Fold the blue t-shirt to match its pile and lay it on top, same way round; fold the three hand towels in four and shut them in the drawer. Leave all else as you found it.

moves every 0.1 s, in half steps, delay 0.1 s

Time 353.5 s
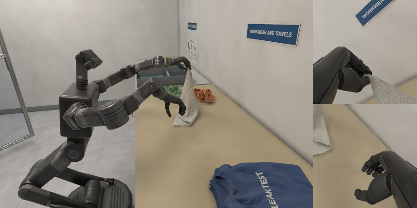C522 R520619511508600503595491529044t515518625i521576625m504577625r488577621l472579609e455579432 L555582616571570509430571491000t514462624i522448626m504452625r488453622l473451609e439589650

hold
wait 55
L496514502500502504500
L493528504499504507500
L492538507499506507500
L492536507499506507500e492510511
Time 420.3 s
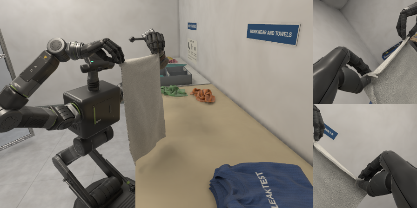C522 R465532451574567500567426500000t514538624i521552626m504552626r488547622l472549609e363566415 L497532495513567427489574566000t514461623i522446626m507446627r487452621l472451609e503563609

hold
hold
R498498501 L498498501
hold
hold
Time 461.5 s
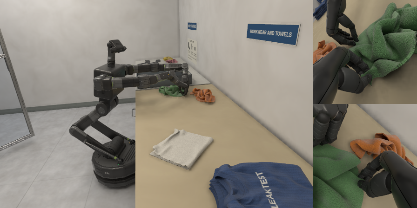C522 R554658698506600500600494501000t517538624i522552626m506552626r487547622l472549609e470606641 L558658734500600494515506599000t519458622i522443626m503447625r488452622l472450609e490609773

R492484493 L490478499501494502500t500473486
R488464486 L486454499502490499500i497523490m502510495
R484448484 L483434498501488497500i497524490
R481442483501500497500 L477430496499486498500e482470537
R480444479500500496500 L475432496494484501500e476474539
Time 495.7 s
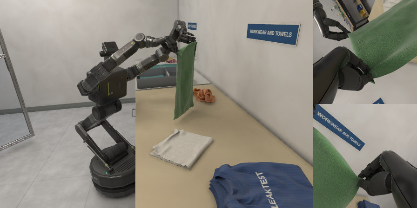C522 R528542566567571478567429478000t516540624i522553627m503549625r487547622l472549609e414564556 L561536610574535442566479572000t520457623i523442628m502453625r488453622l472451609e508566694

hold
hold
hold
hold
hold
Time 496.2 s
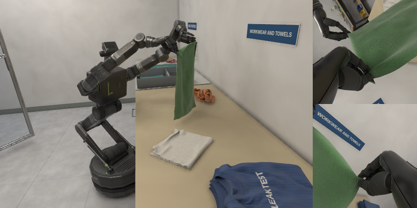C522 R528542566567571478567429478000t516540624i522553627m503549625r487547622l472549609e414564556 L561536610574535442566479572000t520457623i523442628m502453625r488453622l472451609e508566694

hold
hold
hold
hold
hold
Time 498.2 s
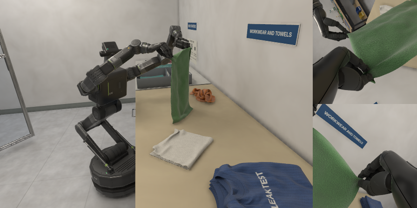C522 R518553574568570478567429478000t516540624i522553627m503549625r487547622l472549609e408569548 L551547618574536443566479572000t520457623i523442628m502453625r488453622l472451609e512578710

R456542533504498511500e483500489 L454538532504500507500e497524552
R455538534503498514500 L452538533504500507500e495520549
R455538534503498514500 L453540535504500507500
R456538533504498516500 L456540533504500507500
R456538531506498515500 L456538533504500507500
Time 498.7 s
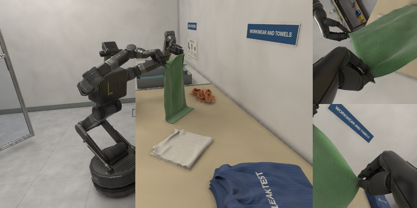C522 R507564582561577480573436478000t516540624i522553627m503549625r487547622l472549609e404569545 L541558627572542445567480572000t520457623i523442628m502453625r488453622l472451609e511584724

R456540531506498515500 L454538532505500509500
R455540534503498514500 L452540533503498510500
R455540534503498514500e493494499 L454538532502498508500
R455540534503498514500 L455540534504498507500
R456538533503498514500 L455538534504500507500
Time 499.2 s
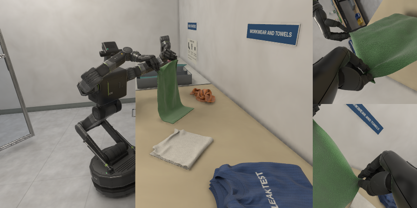C522 R496576591551585484581447476000t516540624i522553627m503549625r487547622l472549609e402569544 L529569635570548447567483572000t520457623i523442628m502453625r488453622l472451609e507590735

R456538533506496515500 L455538534504500507500
R456538533506496515500 L454538532504500507500
R456540531503498514500 L454538532504498507500
R456540533503498514500 L454540532502498508500
R456540533503498514500 L455540534502500508500
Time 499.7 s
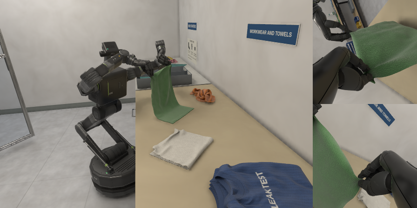C522 R485586599541591488588458477000t516540624i522553627m503549625r487547622l472549609e403570544 L518580644567553449567485573000t520457623i523442628m502453625r488453622l472451609e501595746

R456540533504498516500e504492507 L455540534505500509500
R456540533504498516500e506494506 L455538534505498509500
R456540533505498513500e511500508 L454538532504498507500
R456540533505498513500e513502507 L456538531504500507500
R456540533503498514500 L456540533504500507500
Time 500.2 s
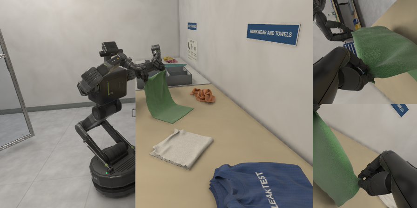C522 R474597608530595493592469477000t516540624i522553627m503549625r487547622l472549609e405570545 L507591652564559451567488573000t520457623i523442628m502453625r488453622l472451609e492599757

R456540533503498514500 L455540534502500508500
R456540533503498514500 L455540534502498508500
R458538532503498514500 L457536530504498507500e457520535
R472524520503498510500 L472522520
L488506507
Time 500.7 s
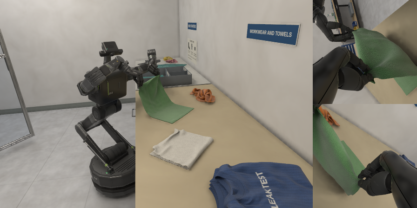C522 R464608616518598496596481478000t516540624i522553627m503549625r487547622l472549609e409570548 L496601661561564453567490574000t520457623i523442628m502453625r488453622l472451609e481604766

R497498499
hold
hold
hold
hold
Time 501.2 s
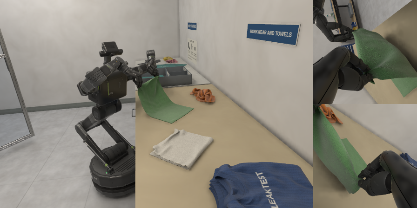C522 R463608617517598496596482478000t516540624i522553627m503549625r487547622l472549609e409570548 L496602661561564453567490573000t520457623i523442628m502453625r488453622l472451609e481604766

hold
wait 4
R514500483500504500500 L514500483502500504500
R530500468500506500500 L532502467502498508500
R540502457500508500500 L543502458503498510500
R542502456500508500500 L543502458504498507500
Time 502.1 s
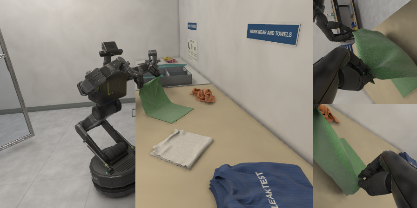C522 R469608612517598496595482475000t516540624i522553627m503549625r487547622l472549609e408573546 L501602656558568455567492574000t520457623i523442628m502453625r488453622l472451609e487601761

R539500458500508500500e493508492 L540500460504498507500
R538502461500508500500 L538502461504496507500
R536512462500510500500 L540512460506496511500
R537526464501510502500 L543528458508496514500
R537532464501510502500 L547536456510496518500
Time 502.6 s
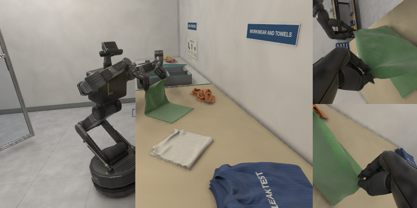C522 R479612602515599495593484467000t516540624i522553627m503549625r487547622l472549609e408577544 L512606646552575460566495575000t520457623i523442628m502453625r488453622l472451609e498599750

R537534464501510502500 L546534459511496517500
R535532465500510500500 L544534460511498517500e535498451
R534532466500510500500 L543534458511498517500e532494450
R536532466501510502500 L545534457511496517500
R536534466501510502500 L543536458511496517500
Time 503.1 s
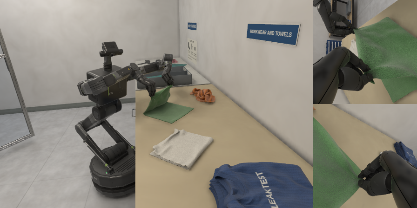C522 R489620593513599494590486459000t516540624i522553627m503549625r487547622l472549609e411583544 L524616636540586469564497576000t520457623i523442628m502453625r488453622l472451609e507599737

R533538468501508502500 L540542464510496515500
R528540471501508502500e509520500 L533544468510496515500
R526540472501508502500e510520501 L530546472510496515500
R526542472501508502500e510522501 L529546470510496515500
R527542474501506502500 L532546471510496515500
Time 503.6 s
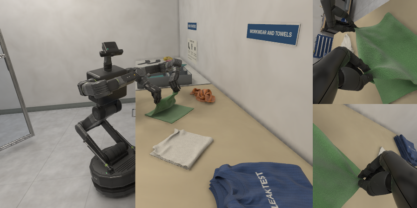C522 R497631586510599494587488453000t516540624i522553627m503549625r487547622l472549609e413588544 L534628628528594479562499578000t520457623i523442628m502453625r488453622l472451609e513601725

R527544474501506502500 L531548469510496515500
R527544474503506501500 L530548472511496517500
R526542472503508501500 L530548472512496514500
R526542472501508502500 L530548472512496514500
R523540476501506502500 L528544471510496515500
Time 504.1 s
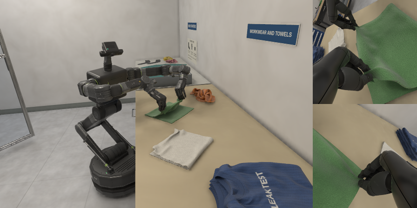C522 R505643579508600495585491447000t516540624i522553626m503549625r487547622l472549609e417595545 L542642621515598489560500580000t520457623i523442628m502453625r488453622l472451609e517605711

R514526483500504500500 L517528481
hold
R497496499
hold
hold
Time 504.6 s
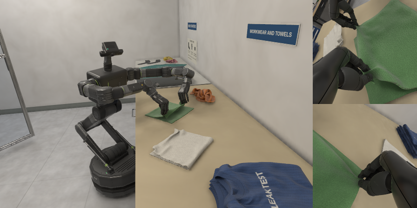C522 R507646577508600495584491446000t516540624i522553626m503549625r487547622l472549609e418598545 L544645619511599491559500581000t520457623i523442628m502453625r488453622l472451609e517606706

hold
R501498497492502490500 L503500496503500501500
R501498497486502478500e496500497 L508500493
R500500496483502473500 L510500490502500504500
R499500494482502471500 L510498490502500504500
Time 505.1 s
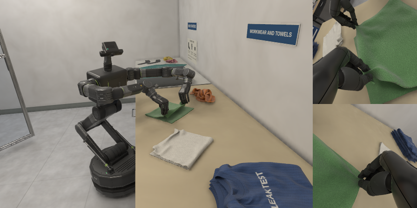C522 R508646576519597487581477446000t516540624i522553627m503549625r487547622l472549609e417598545 L546646617510599493559500581000t520457623i523442628m502453625r488453622l472451609e517606703

R502502495481502474500 L509500491
R503500496480502472500 L510500490503500501500
R503500496481502474500 L511500492
R501502497483502473500e503518501 L511500492504500503500
R503502496482500471500 L510498492e501492472
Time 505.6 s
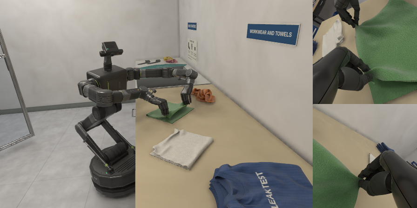C522 R510647574541587472572450451000t516540624i522553627m503549625r487547622l472549609e417602545 L549647615507600495559500581000t520457623i523442628m502453625r488453622l472451609e518606697

R502502495480500472500 L509500491e502492471
R502502495481502474500 L509498491501500502500
R503504496484502475500 L509502491502500504500
R503510496489502483500 L506510494
R500518496m502490495 L503520496503500501500
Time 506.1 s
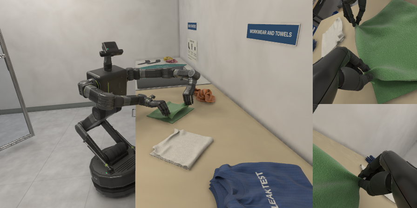C522 R512648573558571460558430459000t516540624i522553627m503549625r487547622l472549609e418608546 L552648613505600496559500581000t520457623i523442628m502453625r488453622l472451609e518605691

R501520497499500498500 L499524498503500501500
R501520497e504510503 L499522498
R499514498e504504503
R497504499 L498504501
hold
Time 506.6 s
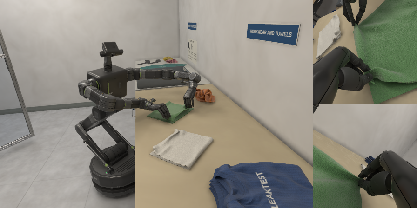C522 R513652572558571460558429460000t516540624i522553627m502549625r487547622l472549609e419611546 L552653613504600497559500581000t520457623i523442628m502453625r488453622l472451609e517608690

hold
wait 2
R494504501501500502500 L497504499
R490508503502500504500 L496512500
R489512504504500503500 L496518500
R491510505504500503500 L496516500
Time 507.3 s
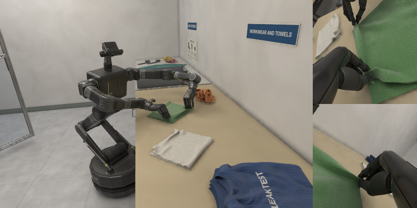C522 R511654573557572460559431459000t516540624i522553627m502549625r487547622l472549609e418611546 L552655613504600497559500581000t520457623i523442628m502453625r488453622l472451609e517609690

R493506504 L496510500
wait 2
R497498499
hold
R497496499t503530485i497479491m503493496r500502500l500502500 L498500501t499474486i496525490m502505496r499497500l499497500
R497494499t501513494i499495498m502503499r499511501l499507501 L499500503t496494496i498507497m501493500r498488501l498488502
R497492499t500492499i499509499m501513500r499519500l499517501 L501500506t495519501i498486500m501475502r499477501l499476501
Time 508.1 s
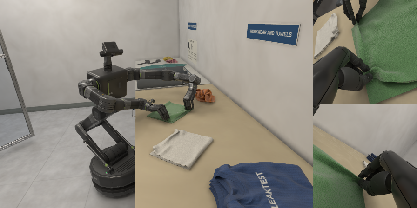C522 R511655573556573461560432458000t516540624i522554627m503549625r487548622l472550609e418612546 L552657613504600497559500581000t521457623i523442628m503452625r487452622l472450609e517610690

R497490499t499484501i499515499m501516500r500516500l500519500 L502498508t494528502i499482499m499471502r500470501l501475500
R497490499t499481501i499515498m501514499r501508499 L501498506t495531501i498482498m502476500r501480499l502484499
R497492499t499488501m501510500r501507500l501507499 L500498504t498516500i499484496m502483498l502492499
R497490499i500504500m500506500 L500498504t500505499i498487496m503488497r501497499l501494499
R498492501t500497500r500504500 L501498506t501499500i499491497
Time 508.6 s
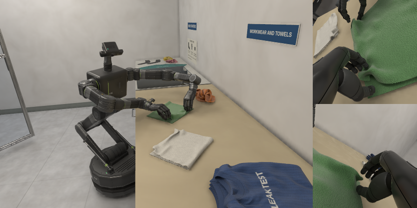C522 R511653573556573461560432458030t515524624i521570625m504568625r487567622l472571609e418611546 L553657614504600497559500581051t514486624i521421625m504419625r487422622l472422610e517610691

R498492501i500499500 L501496506
R498492501t501500500 L501496506i499498500m501500500
R497492499t500501500i500499500m500499500 L503496505i499500501m501502501
Rt500502500 L503496505i500502502m500504502
L501496506i500503502m500506502
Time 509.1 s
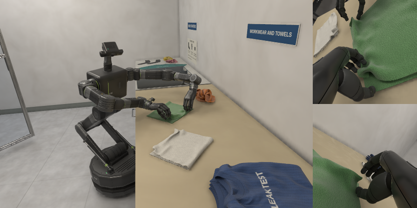C522 R511652573556573461560432458032t515523624i521570625m504570625r487570622l472571609e418611546 L554657616504600497559500581055t515485624i521416623m505414624r488422622l473419609e517610691

L501498506i500504501m500507501
L501498506i500504501m500507501
L501498506i500503501m500506500
L501498506m500505500
L502498508i500502500
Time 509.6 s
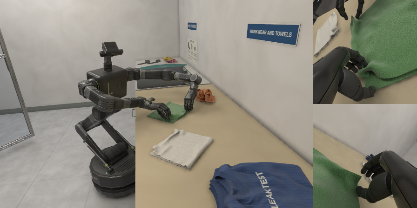C522 R511652573556573461560432458030t515524624i521569625m504569625r487570622l472571609e418611546 L555657617504600497559500581049t515485624i521421626m504421626r488422622l472419609e517610692

Lm500503499
L499498503
hold
R498498501
hold
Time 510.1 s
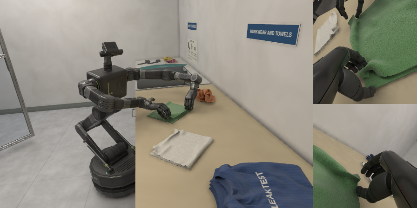C522 R511652573556573461560432458030t515524624i521569625m504569625r487570622l472571609e418611546 L555657618504600497559500581047t515485624i521423625m504423625r488422622l473419609e517610692

Li500499500m499500500
Lm499500500
hold
Lm500499500
R498486501 L497484499m501499500
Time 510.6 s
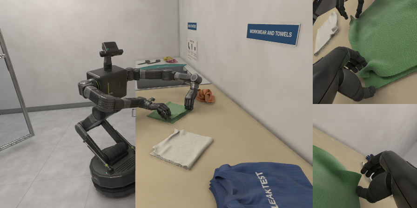C522 R511652573556573461560432458030t515524624i521569625m504569625r487570622l472571609e418611546 L555657618504600497559500581047t515485624i521422625m503423625r488422622l473419609e517610692

R498470501e500478500 L497466499
R497456499e499470498 L497450499500500500500
R497448499e495468496 L496442500m500499500
R492458502504498507500e492472493 L493450508501492502500
R489450506508492514500e484460488 L489446517499478503500
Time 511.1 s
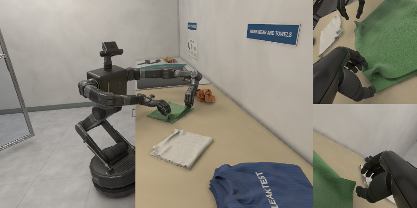C522 R511645574556574462560432458030t515524624i521569625m504569625r487570622l472571609e417604545 L555649618504600498559500581048t515485624i521422625m504422625r488422622l473419609e518605693

R486450512510488522500 L487444526498466501500e502478563
R486446512511486524500 L485444531496464502500e500476566
R485446515512486523500 L485442531496464502500
R485450515512486523500 L484446529497464504500
R487450514513486525500 L484448529497464504500
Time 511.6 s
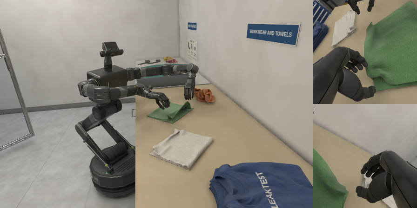C522 R508634577543587475576450459030t515524624i521569625m504569625r487570622l472571609e412592542 L553636623503600497534502594048t515485624i521421625m504421625r488422622l472419609e517600710

R485458515512486526500 L483452527497466504500
R490460510513486525500 L487454523500464504500
R491458509513486525500e491462505 L489450522500464504500
R490456510513486525500e495464507 L487450523499466503500
R489452513511486524500e499466510 L485448527496466502500
